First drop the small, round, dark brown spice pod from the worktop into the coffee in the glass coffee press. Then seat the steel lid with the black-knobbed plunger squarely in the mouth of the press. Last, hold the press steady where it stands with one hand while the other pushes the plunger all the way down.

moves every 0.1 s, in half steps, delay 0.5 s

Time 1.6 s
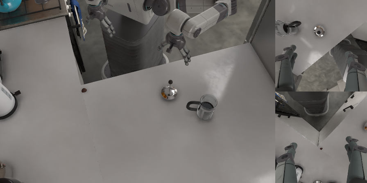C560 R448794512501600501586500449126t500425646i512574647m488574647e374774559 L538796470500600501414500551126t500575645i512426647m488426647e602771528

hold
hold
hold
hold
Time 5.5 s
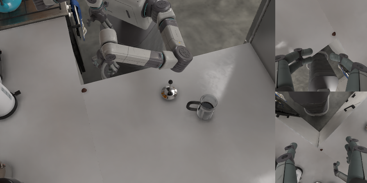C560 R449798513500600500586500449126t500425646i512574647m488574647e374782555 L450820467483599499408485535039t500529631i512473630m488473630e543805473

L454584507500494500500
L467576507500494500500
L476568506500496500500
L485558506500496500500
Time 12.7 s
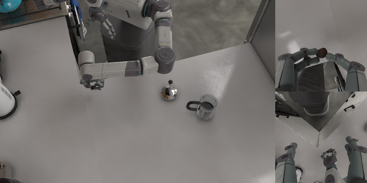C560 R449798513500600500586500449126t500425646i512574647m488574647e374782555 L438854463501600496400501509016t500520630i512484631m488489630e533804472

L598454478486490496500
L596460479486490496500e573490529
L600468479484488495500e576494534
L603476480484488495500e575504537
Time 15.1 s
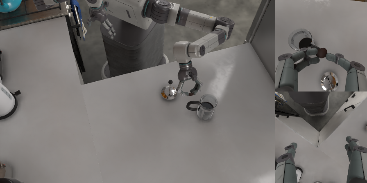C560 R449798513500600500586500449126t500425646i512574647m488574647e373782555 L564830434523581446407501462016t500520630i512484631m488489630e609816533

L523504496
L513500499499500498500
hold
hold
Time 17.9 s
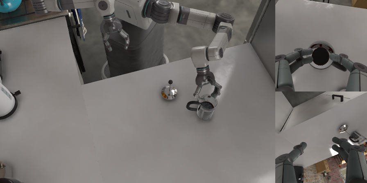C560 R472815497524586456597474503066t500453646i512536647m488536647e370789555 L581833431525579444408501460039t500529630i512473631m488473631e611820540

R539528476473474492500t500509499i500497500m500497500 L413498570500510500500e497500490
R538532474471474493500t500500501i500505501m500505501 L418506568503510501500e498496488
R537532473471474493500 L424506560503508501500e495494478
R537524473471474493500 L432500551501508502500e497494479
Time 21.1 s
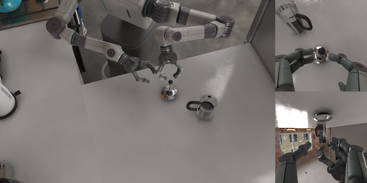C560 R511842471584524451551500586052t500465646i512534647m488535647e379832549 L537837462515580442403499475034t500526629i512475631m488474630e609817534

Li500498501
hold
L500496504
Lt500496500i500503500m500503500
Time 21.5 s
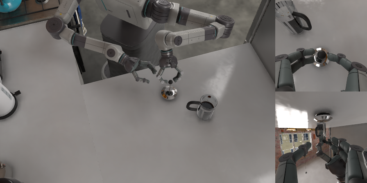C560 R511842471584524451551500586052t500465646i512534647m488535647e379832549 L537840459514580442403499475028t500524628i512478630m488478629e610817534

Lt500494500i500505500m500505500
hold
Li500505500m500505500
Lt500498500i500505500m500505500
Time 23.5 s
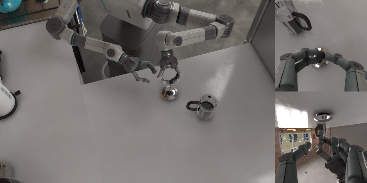C560 R511842471584524451551500586052t500465646i512534647m488535647e379833549 L537840459514580442403499475012t500517629i512487631m488488630e610817535

L523438487499496498500
L527426483500494500500
L534416479498492501500e490492469
L541412475498490501500e489492467
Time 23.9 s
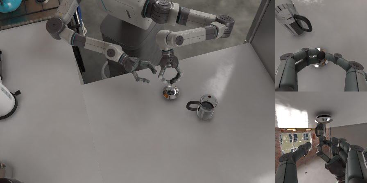C560 R511842471584524451551500586052t500465646i512534647m488535647e379833549 L539837458514580442403499475012t500517630i512487631m488488630e609817534

L546410472498490501500e489488467
L552416469498490501500e490490469
L558424464497490499500
L565438460497492499500
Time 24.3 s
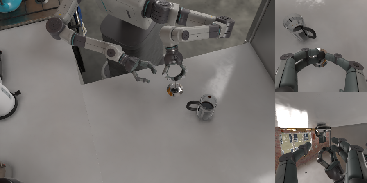C560 R511842471584524451551500586052t500465646i512534647m488535647e379833549 L544825454516580442404499473012t500517630i512487631m488488630e609816532

L567462456498492501500
L568480458498492501500
L563492461497492499500
L556498465497494499500
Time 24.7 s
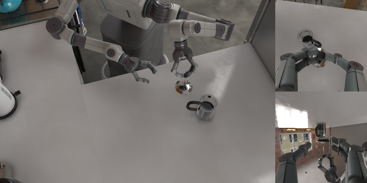C560 R511842471584524451551500586052t500465646i512534647m488535647e379833549 L554808448519580443406498466012t500517630i512487631m488488630e607815526

L548502471498494501500
R497496504 L544504476
L537504480497498499500e501508502
L530504484497498499500
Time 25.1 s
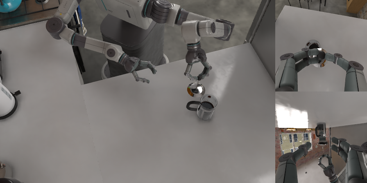C560 R511842471584524451551500586052t500465646i512534647m488535647e379833549 L568802439522580443408497461012t500517630i512487631m488488630e606813524

L520502487
L516500491
L508498498
hold
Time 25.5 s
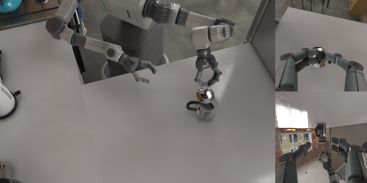C560 R511842471584524451551500586052t500465646i512534647m488535647e379833549 L578803432523579444409496458012t500517630i512487631m488488630e607813526

hold
hold
L497498504
L497500504
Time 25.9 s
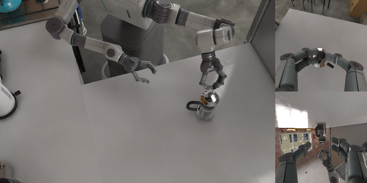C560 R511842471584524451551500586052t500465646i512534647m488535647e379833549 L583804429524579443410496457012t500517630i512487631m488488630e607815527

L496502505501500502500
L496502505
L497504504
L500504504
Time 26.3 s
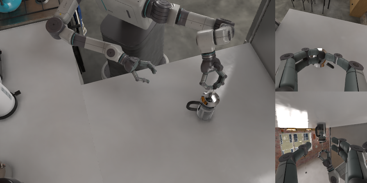C560 R511842471584524451551500586052t500465646i512534647m488535647e379833549 L583804429524579443410496457012t500517630i512487631m488488630e607815527

L500504504
L499504503t500491495i500508495m500506498
L499504503
L499504503
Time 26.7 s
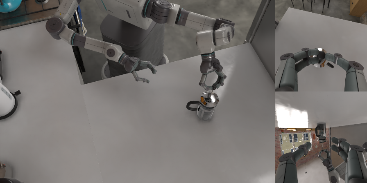C560 R511842471584524451551500586052t500465646i512534647m488535647e379833549 L582806429523579443410496457012t500517630i512487631m488488630e607815527

L499504503
L497504504
L498502505
hold
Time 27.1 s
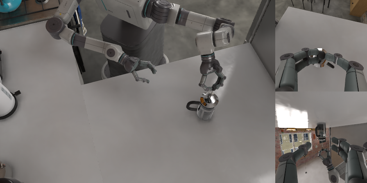C560 R511842471584524451551500586052t500465646i512534647m488535647e379833549 L582808429523579444410496457012t500517630i512487630m488488630e608815528

hold
hold
hold
Lt500493496i500506496m500504498
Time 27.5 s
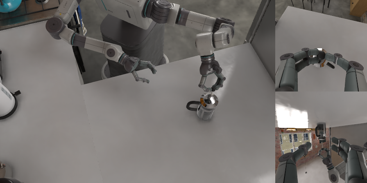C560 R511842471584524451551500586052t500465646i512534647m488535647e379833549 L582809429523579443410496457012t500517630i512487630m488488630e608815529

Lt500498499i500502499m500501500
Lt500501500i500499500m500499500
Lt500502500m500499500
Lt500502500i500498500m500498500
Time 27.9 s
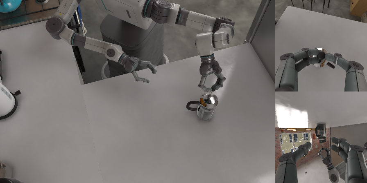C560 R511842471584524451551500586052t500465646i512534647m488535647e379833549 L582809429523579443410496457012t500517630i512487630m488488630e608816530

Lt500503500i500497500m500497500
Lt500505500i500494500m500493500
Lt500503500i500495500
L499496503t500501500m500496500
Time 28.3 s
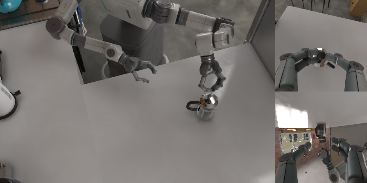C560 R511842471584524451551500586052t500465646i512534647m488535647e379833549 L582809429523579443410496457014t500518630i512486631m488487631e608816530

Lt500499500
hold
hold
hold
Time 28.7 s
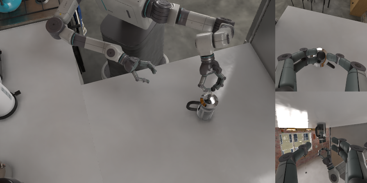C560 R511842471584524451551500586052t500465646i512534647m488535647e379833549 L582810429523579443410496457022t500522630i512482631m488483631e608816530

Lt500505500i500495500m500494500
Lt500511500i500489500m500489500
Lt500514504i500484506m500484506
Lt500515511i500482514m500482514
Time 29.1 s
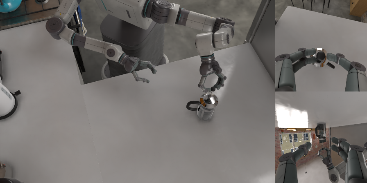C560 R511842471584524451551500586052t500465646i512534647m488535647e379833549 L582810429523579443410496457024t500521630i512480631m488480631e608816530

Lt500517515i500481515m500481515
Lt500517511i500487508m500487508
Lt500517505i500486503m500486503
Lt500517501i500483501m500482501
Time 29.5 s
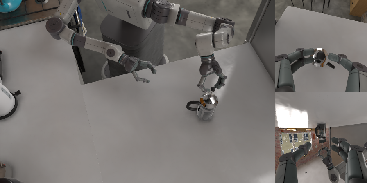C560 R511842471584524451551500586052t500465646i512534647m488535647e379833549 L582810429523579443410496457043t500530630i512471632m488471632e608816530

Lt500520500i500480501m500479501
Lt500515501i500485501m500482500
Lt500509501i500490500
Lt500505500i500494500m500495500
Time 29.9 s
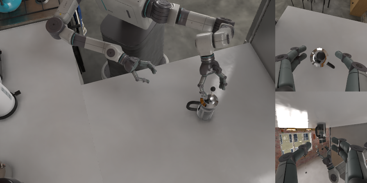C560 R511842471584524451551500586052t500465646i512534647m488535647e379833549 L582810429523579443410496457084t500552646i512451646m488451646e608816530

Lt500504499
Lt500503499
L497502504499496498500t500496500i500505500m500505500
L493514508497484495500t500489500i500510500m500511500
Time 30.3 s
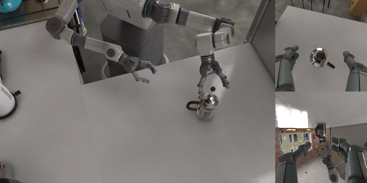C560 R511842471584524451551500586052t500465646i512534647m488535647e379833549 L582810429523579443410496457124t500571646i512431647m488429647e608816530

L490528510492474490500t500488500i500511500m500511500
L487534509492470489500t500496500i500499500m500500501
L487538509492468489500t500493502i500505502m500505502
L489536508490468490500t500502499i500503499m500503499
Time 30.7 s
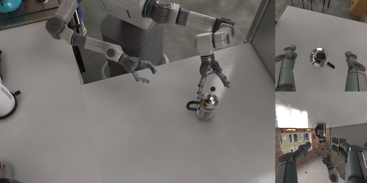C560 R511842471584524451551500586052t500465646i512534647m488535647e379833549 L582810429524579444410496456126t500574646i512427647m488427647e608815530

L492538507490468490500t500499499i500502499m500501499e493496479
L494538506492468489500t500500498i500500498m500500498e490494474
L494540506492466489500t500495500i500502500m500502500e488492466
L493542504492468489500t500485502i500512502m500512502
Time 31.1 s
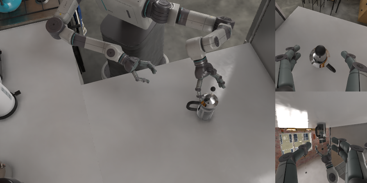C560 R511842471584524451551500586052t500465646i512534647m488535647e379833549 L581816430539575446419499441113t500564646i512434647m488434648e608815530

L496540502492472490500t500501500i500501500m500501500
L501552502496482493500t500504499m500499499
L501554502
L501548502
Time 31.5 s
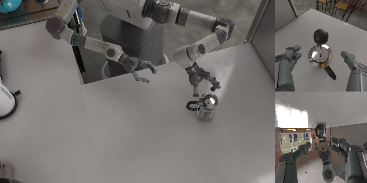C560 R511842471584524451551500586052t500465646i512534647m488535647e379833549 L580826432559566454437501422106t500562645i512438647m488438647e607813525

L502538504
L501528502
L501520502
hold
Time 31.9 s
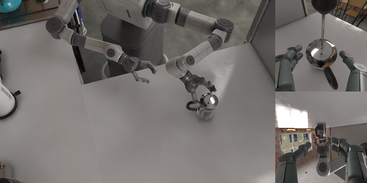C560 R511842471584524451551500586052t500465646i512534647m488535647e379832549 L580835431568562460449501414102t500560646i512441647m488441647e605812522

hold
hold
L504496503t500494500i500504500m500505500
L507496501t500493500
